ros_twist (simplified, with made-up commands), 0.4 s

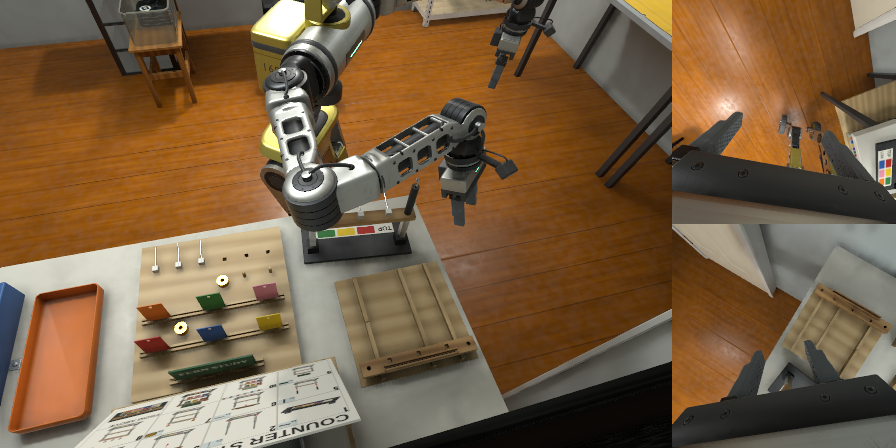R 462 -258 269, 34 -9 -94, -18 -98 3, 56. L 444 278 253, 0 0 -100, 0 -100 0, 110. Base. Camera 381 -802 898, -20 53 -83, 92 39 3

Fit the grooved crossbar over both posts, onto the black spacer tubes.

right_twist: {linear: {x: 0.015, y: -0.178, z: -0.138}, angular: {x: -0.04, y: 0.33, z: 0.74}}
right_gripper: {position: 0.056}
left_twist: {linear: {x: 0.000, y: 0.000, z: 0.000}, angular: {x: 0.00, y: 0.00, z: 0.00}}
left_gripper: {position: 0.110}
cmd_vel: {linear: {x: 0.000, y: 0.000}, angular: {z: 0.000}}
